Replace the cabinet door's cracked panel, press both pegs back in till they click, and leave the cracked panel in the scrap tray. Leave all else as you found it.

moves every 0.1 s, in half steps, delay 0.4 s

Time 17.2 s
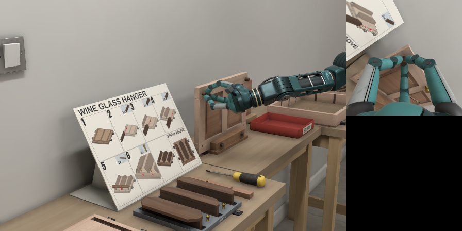C515 R531588631418500558550450571008t500487649i509505651m488507652e649565632

R548524521479500472500i475487481m528485480
R550526522478500471500
R546528524478500471500t500516491i474486479m529484478
R540530530479500469500t500515491i475486480m528485479
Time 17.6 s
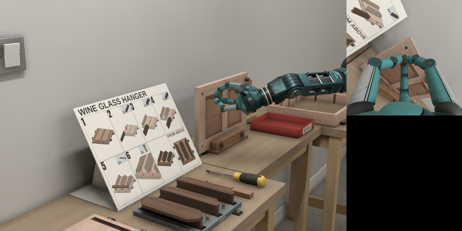C515 R539590630419511558546450574009t500486649i509505651m488507652e655568633

R536532537479500469500t500516491i474486479m529484478
R534532541479500469500t500515492i474487481m528485479
R535532539479500469500t500514492i475487481m528485480
R534530538478500471500t500517490i472485477m531483476
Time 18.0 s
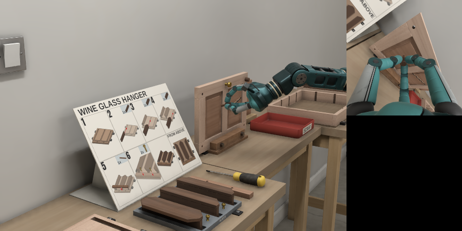C515 R549596635424537554535454581009t500486650i509505651m488507652e662570638

R534530538478502471500t500516491i473486479m530484478
R533530540479502469500t500514492i475487481m528485479
R532532541479500469500t500515491i473486479m530485477
R532534541479500469500t500514492i475487481m528485479
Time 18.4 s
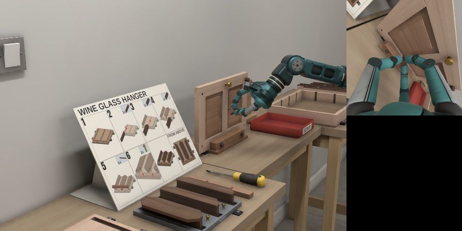C515 R557604643435561545524460588009t500486650i509505651m488507652e664571642

R534532541479500469500t500517490i472486477m531484475
R534532541479500469500t500516491i473486478m530484477
R533532540479502469500t500515491i473487479m530485477
R529536538479502469500t500514492i474487480m529485478
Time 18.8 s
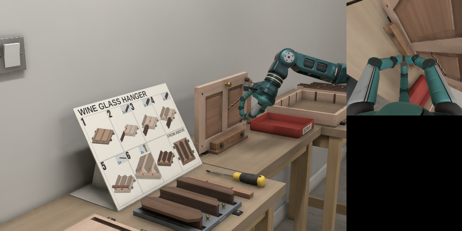C515 R565611651451580534516470594009t500486650i509505651m488507652e661570645

R523538532479500469500i475488481m528486479
R514540520481500473500i475488481m529486479
R504540509483500477500i474488481m529486479
R499534502488500481500i474488481m529486479
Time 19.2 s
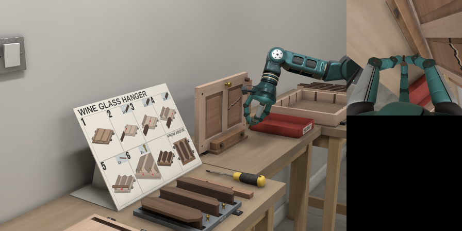C515 R572619660471594520511483598009t500486650i509505651m488507652e655568651

R499526502490500485500t500514493i474488481m529486479
R500518500493500489500i474488481m529486479
R500510500i474488481m529486479
R500504500499500497500i474488481m529486479
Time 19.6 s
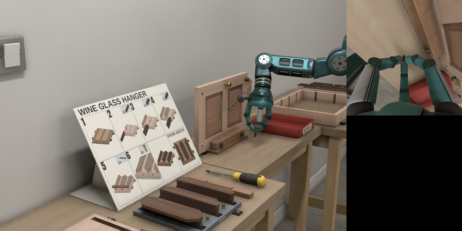C515 R576628664491599506509495599009t500486650i509505651m488507652e645563657

Rt500514492i474488481m529486479
Ri474488481m529486479
Ri474488481m529486479
Rt500512494i477490484m526488482
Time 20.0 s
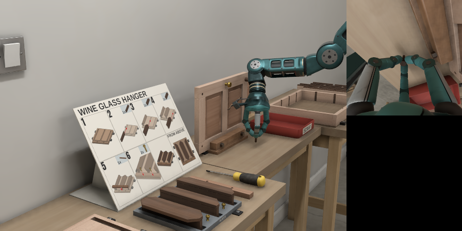C515 R576632664500600500509500600009t500486650i509505651m488507652e639559660

R499504502498500499500t500508496i480492488m523490486
R499508502496500495500t500506497i483494490m520492488
R496510502496500495500t500504498i485495492m518493490
R496510502496500495500t500503498i486496492m516494491
R499510502t500502499i488497493m515495492
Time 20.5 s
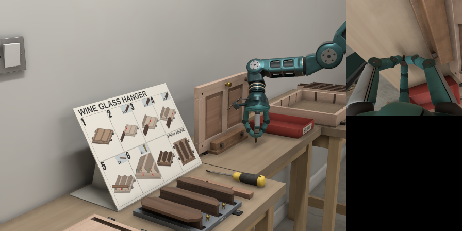C515 R576632664500600500509500600009t500486650i509505651m488507652e638558660

R500508500i488497494m514495493
Ri493499497m509497496
R503502499t500508497i496500499m507497497
Rt500509496i496499498m508497496
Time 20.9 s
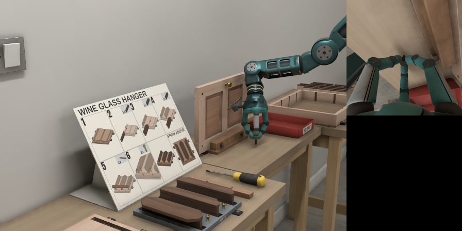C515 R576634664504600497509502600010t500485650i509505651m488507652e634555662

R500502500501500498500i497499499m507497497
Rt500510496i496499498m508496496
Rt500512495i495498498m509496495
R503502499t500509496i496498498m507496496
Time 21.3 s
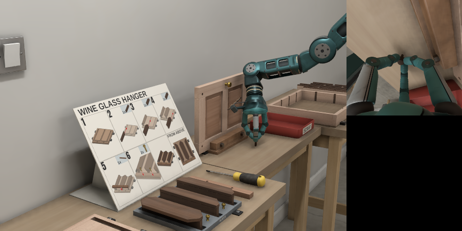C515 R576635664504600497509503600008t500480652i506503649m491505650e633554663

Rt500503499i499499499m502499499
Rt500499500i501500500m499500500
Rt500498500i501501500m499501500
Rt500498500i502501500m498501500
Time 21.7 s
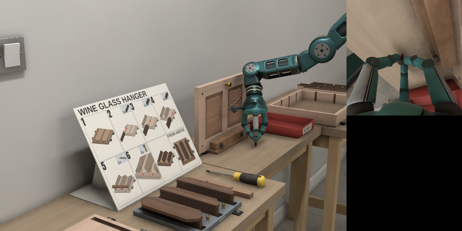C515 R576635664505600497509502600008t500480652i506503649m491505651e632554663

Rt500498500i503502500m498501500
Rt500495500i507504501m494504500
R500500500t500496500i510506502m492504501
Rt500498500i510506502m493504501
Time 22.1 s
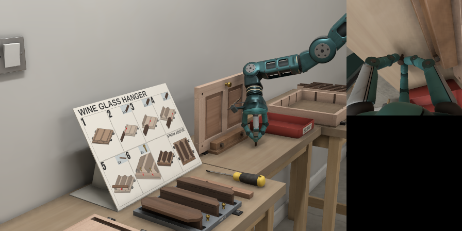C515 R576635664505600497509502600011t500478652i507504649m489506651e633554663

Rt500502500i507504502m495503501
hold
Ri502501501
hold
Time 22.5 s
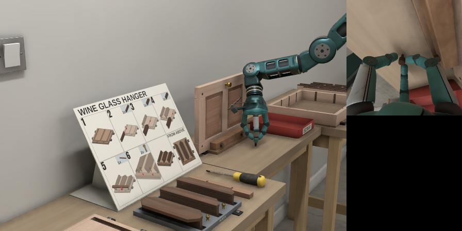C515 R576636664505600497509502600022t500474652i513507650m485509651e633554663

hold
R500490500
R500478500
R502466501501500503500
